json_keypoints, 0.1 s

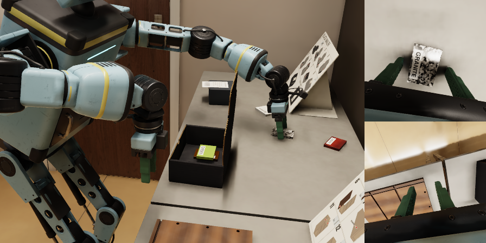R 428 -279 144, -1 0 -100, -11 99 0, 40. L 704 335 18, 20 1 -98, -3 -100 -1, 87. Base. Camera 762 -1033 669, -28 86 -43, 95 32 1
{"right": {"points": [429.2, -279.1, 263.7, 431.7, -309.0, 143.7, 424.8, -249.2, 143.7]}, "left": {"points": [679.7, 334.5, 135.4, 702.1, 281.8, 17.2, 705.1, 388.4, 18.4]}, "base": [0.0, 0.0, 0.000]}

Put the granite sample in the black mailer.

{"right": {"points": [429.4, -279.2, 263.6, 431.8, -309.0, 143.5, 424.9, -249.2, 143.6]}, "left": {"points": [679.9, 334.5, 131.8, 702.4, 282.0, 13.5, 705.5, 388.6, 14.9]}, "base": [-0.1, 0.1, 0.000]}
